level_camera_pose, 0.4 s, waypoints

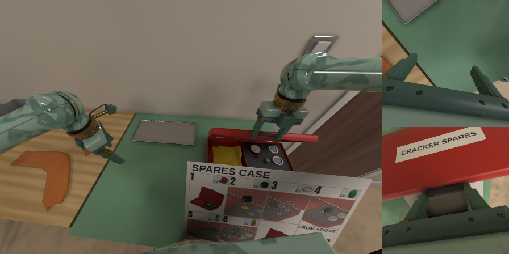R 260 342 272, -1 100 -7, 100 0 -10, 70. L -275 394 249, 13 98 11, 63 0 -78, 110. Base. Head -5 48. Camera 1358, 0 74 67, 100 0 0
R565586318499600493600500490070 L431599312513598511563500422110 B500500500 E500500

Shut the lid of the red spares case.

R564597307496592462600500490068
